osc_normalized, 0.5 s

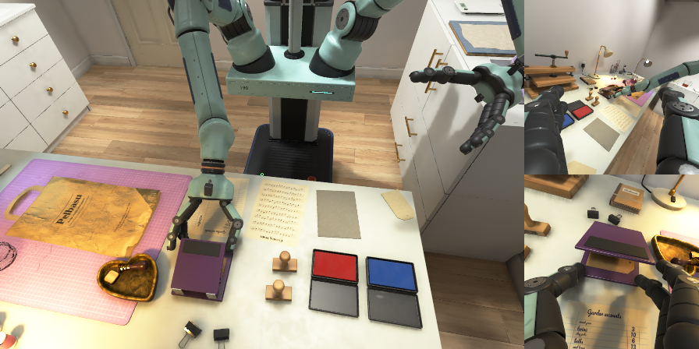R 878 -118 42, 75 3 -66, 13 -98 11, 102, tips 0 -56 177, 15 85 178, -15 53 178. L 632 382 315, 57 -82 -9, -76 -56 34, 152, tips 0 92 177, 15 -91 178, -15 -91 178. Camera 1194 114 700, -64 -16 -75, -18 98 -5

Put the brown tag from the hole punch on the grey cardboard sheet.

[0.214, 0.009, -0.027, 0.000, 0.000, 0.000, -0.35, 0.000, 0.000, 0.000, 0.000, 0.000, 0.000, 0.000, 0.000, 0.000, 0.000, -0.001, 0.000, 0.000, 0.000, 0.000, -1.00, 0.000, 0.000, 0.000, 0.000, 0.000, 0.000, 0.000, 0.000, 0.000]
